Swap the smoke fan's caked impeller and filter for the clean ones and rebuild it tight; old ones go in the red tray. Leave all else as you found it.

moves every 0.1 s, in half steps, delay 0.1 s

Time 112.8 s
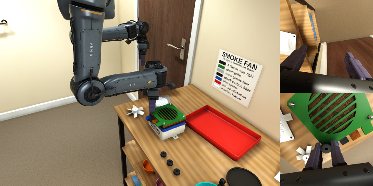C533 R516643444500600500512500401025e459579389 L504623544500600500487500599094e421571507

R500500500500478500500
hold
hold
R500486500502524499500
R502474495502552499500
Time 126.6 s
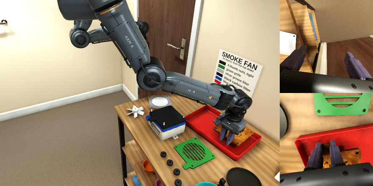C533 R595658405500600500441500581021e511571399 L504623544500600500487500599094e421571507

R498540501
R500530500
R500516500500500500512
R502506499
hold
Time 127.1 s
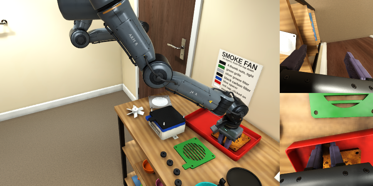C533 R595666405500600500441500581021e515568400 L504623544500600500487500599094e421571507

hold
hold
hold
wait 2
R498476501
R498448501
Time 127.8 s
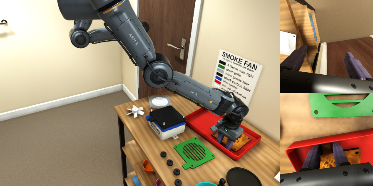C533 R595666405500600500441500581033e516568400 L504623544500600500487500599094e421571507

R488426503
R474414510
R443418520500504500500
R412430529500506500500
R393458535500506500500
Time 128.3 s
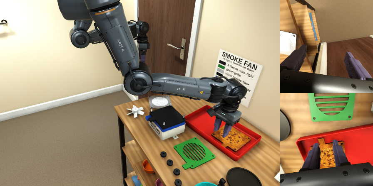C533 R586645408501600500443500582033e500575400 L504623544500600500487500599094e421571507

R392484538500506500500
R392498538501506502500
R392502538501504502500
R389502537501504502500
R391500536501506502500
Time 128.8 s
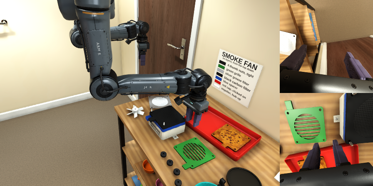C533 R556641418501600500447500585033e471580399 L504623544500600500487500599094e421571507

R393500535500506500500
R394502537500506500500
R391502536501506502500
R395502536501506502500
R413510530500504500500
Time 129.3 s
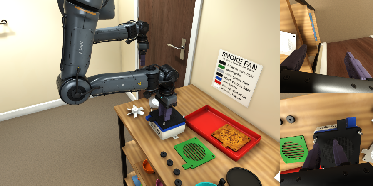C533 R526641428500600500452500588033e448576387 L504623544500600500487500599094e421571507

R433522523500504500500
R464536513
R487542506
R499532503
R502518499500500500467
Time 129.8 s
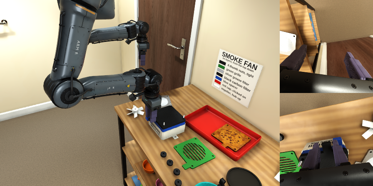C533 R514649432500600500455500589033e444573378 L504623544500600500487500599094e421571507

R502508499
hold
hold
hold
hold
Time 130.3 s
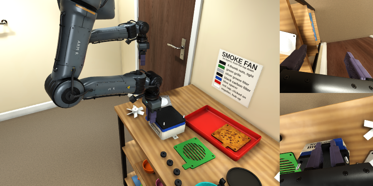C533 R514651432500600500455500589021e444573379 L504623544500600500487500599094e421571507

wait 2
R499480498
R500460500
R500446500500500500500
R504438498
R512448483
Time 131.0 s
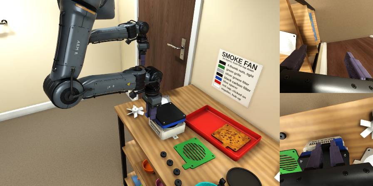C533 R514645432500600500455500589021e444573377 L504623544500600500487500599094e421571507

R525466464
R543484437
R558498417
R562512406
R563526404
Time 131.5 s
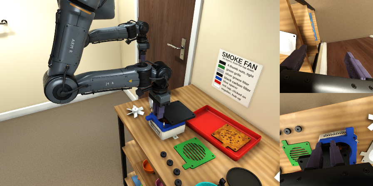C533 R523635419500600500454499589021e439573386 L504623544500600500487500599094e421571507

R565554403
R561578409
R546590429
R532590451
R518576476
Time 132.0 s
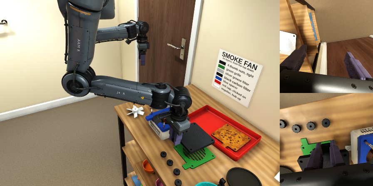C533 R539651395499600500455499589021e450577401 L504623544500600500487500599094e421571507

R507556492e520506504
R500534500
R499520503500500500512
hold
hold
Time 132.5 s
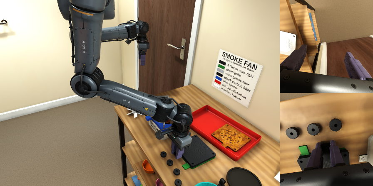C533 R541665392500600500455500589021e456579401 L504623545500600500487500599094e421572507

hold
hold
hold
R500478500
R499452503
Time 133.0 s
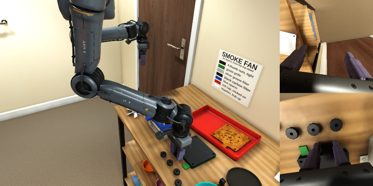C533 R541665392500600500455500589033e456579401 L504623544500600500487500599094e421572507

R490432516
R477420535
R461418558
R449426579500500500500
R444450588
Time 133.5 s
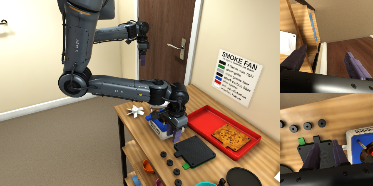C533 R535645402500600500455500589033e447577399 L504623544500600500487500599094e421572507

R444476591
R442492592
R440500593
R443506589
R446512583
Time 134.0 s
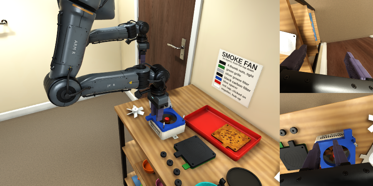C533 R519640427500600500454501589033e442573381 L504623544500600500487500599094e421572507

R458538562
R473560537
R487560519
R496546506
R502528499
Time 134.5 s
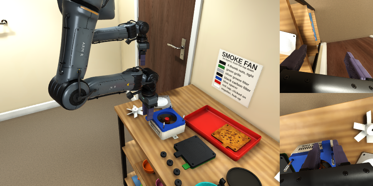C533 R511651439500600500455500589033e448574378 L504623544500600500487500599094e421572507

R501516497500500500467
R500508500
hold
hold
hold
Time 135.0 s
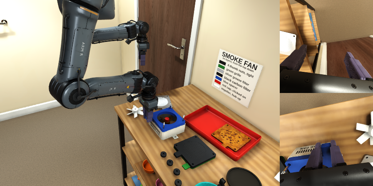C533 R511655439500600500455500589022e448575380 L504623544500600500487500599094e421572507

hold
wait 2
R500482500
R500462500
R500450500
R500446500
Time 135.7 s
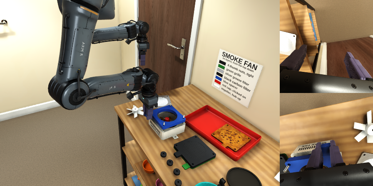C533 R511649439500600500455500589021e448574378 L504623544500600500487500599094e421572507

R502446499
R503452496
R515470480
R530488457
R546496434
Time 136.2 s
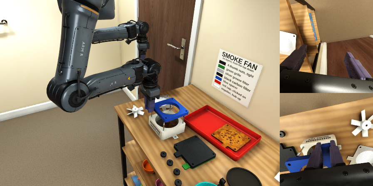C533 R512638437500600500455500589021e449573374 L504623544500600500487500599094e421572507

R556500418
R561504409
R560512407
R561536409
R559562414
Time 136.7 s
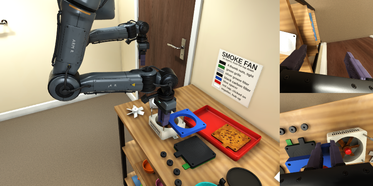C533 R528640412499600500455499589021e441574390 L504623544500600500487500599094e421572507

R547578431
R533582453
R518568476
R507550492
R502530499
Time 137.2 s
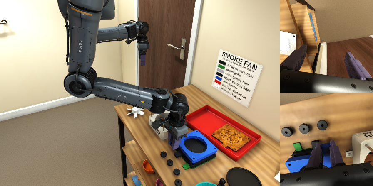C533 R537658399499600500455500589021e450578400 L504623544500600500487500599094e421572507

R501516502499500498512
R503506501
hold
R500500500
hold
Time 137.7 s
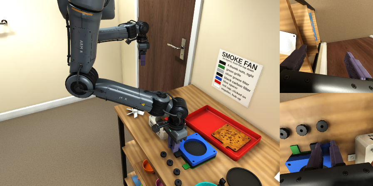C533 R537663399500600500455500589027e452578400 L504623544500600500487500599094e421572507

hold
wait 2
R500472500
R500444504
R499422527
R496412557
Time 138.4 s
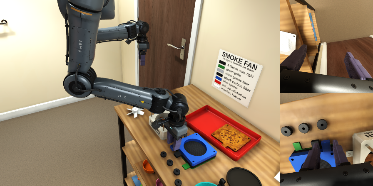C533 R537656399500600500455501589033e450578399 L504623544500600500487500599094e421572507

R495420588
R492440610
R490472620
R490504615
R493530592
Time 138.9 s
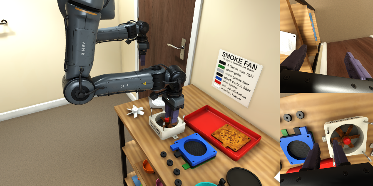C533 R536639424501600499455501589033e453578388 L504623544500600500487500599094e421572507

R496542562503500501500
R499530531
R501510511
hold
hold
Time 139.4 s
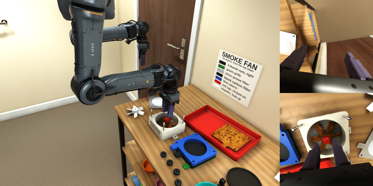C533 R535645438500600500455500589033e459579391 L504623544500600500487500599094e421572507

R500516500
R500532500
R499540498
R499540498
R500530500
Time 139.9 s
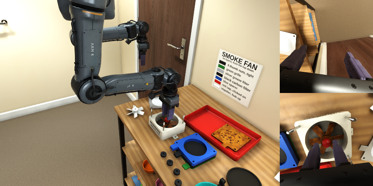C533 R535651438500600500455500589033e459579393 L504623544500600500487500599094e421572507

R501516502
R502506499
hold
hold
R500500500500500500467
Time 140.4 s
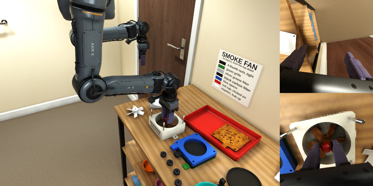C533 R535656438500600500455500589033e459579394 L504623544500600500487500599094e421572507

hold
hold
hold
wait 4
R500492500
R500480500
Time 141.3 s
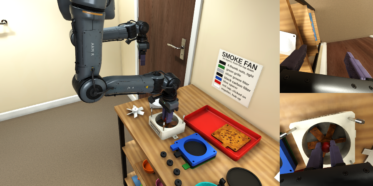C533 R535656438500600500454500589021e459579394 L504623544500600500487500599094e421572507

R499452498
R497434493
R488430475
R476438449500498500500
R464464424500496500500
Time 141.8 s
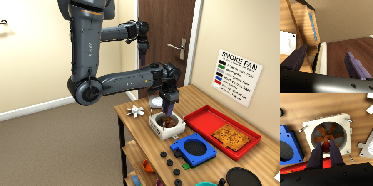C533 R533641434500600500454500589021e457578389 L504623545500600500487500599094e421572507

R457490410498496501500
R455514404498496501500
R457534405500496500500
R458560411
R463580422497498499500
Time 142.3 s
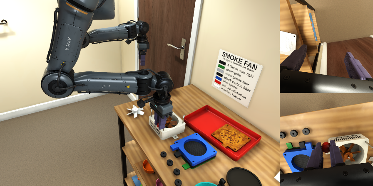C533 R522643409500600501451499587021e436572391 L504623544500600500487500599094e421572507

R476588449497498499500
R491584476e515506526
R497568495
R500548500
R499528498
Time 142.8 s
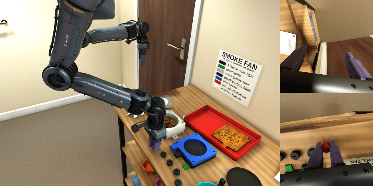C533 R517664400500600500450500587021e434571401 L504623545500600500487500599094e421571507

R500514500500498500513
R501506502
hold
R500500500
hold
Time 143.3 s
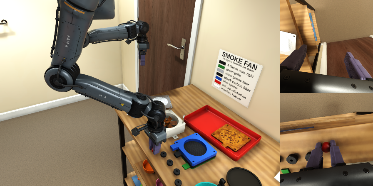C533 R517667400500600500449500586029e436572401 L504623544500600500487500599094e421571507

hold
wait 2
R500476500
R502452504500502500510
R508432516
R517418536
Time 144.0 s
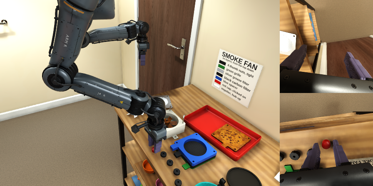C533 R517662400500600500450500587034e434571400 L504623544500600500487500599094e421571507

R533412564500502500500
R541416587500504500500
R546438598501504502500
R544464597501504502500
R543498595
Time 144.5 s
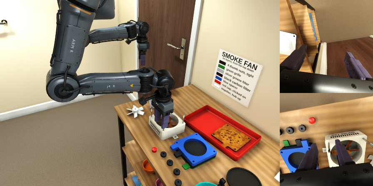C533 R526641419500600500452500588044e443574386 L504623544500600500487500599094e421571507

R538530586500504500500
R529558561
R516574534
R504566514
R499548503502500499500
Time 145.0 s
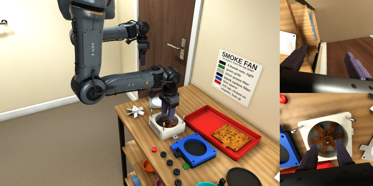C533 R535650438500600499455501589044e459579393 L504623544500600500487500599094e421571507

R501530497
R499516498500500500460
R500506500500500500460
R500502500502500499460
hold
